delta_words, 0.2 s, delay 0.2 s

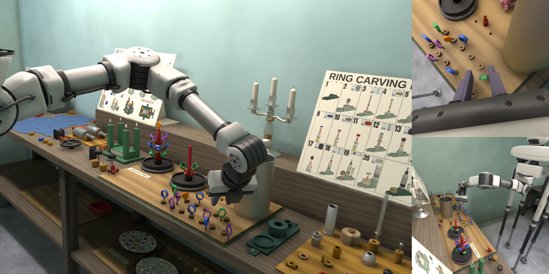R 67 391 809, -15 78 61, 97 -1 25, 29. Camera 461, 2 27 96, 100 -7 0

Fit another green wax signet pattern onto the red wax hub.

R right 5 down 1 near 5 tipaway 1 cw 1 tipleft 1
